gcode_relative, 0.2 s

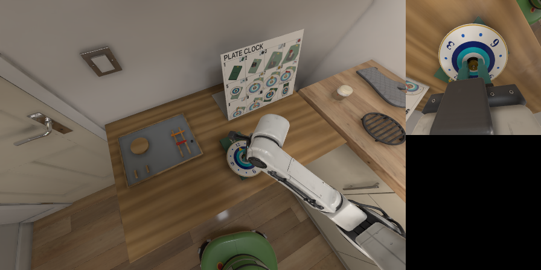R 635 -24 52, 0 0 -100, -93 38 0, 23. Base. Head -10 64. Camera 503 184 597, 43 -8 -90, -17 -98 0

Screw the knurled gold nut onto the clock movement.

G91 G1 X0.0 Y0.0 Z0.0 A0.0 B0.0 C0.0 S37.4
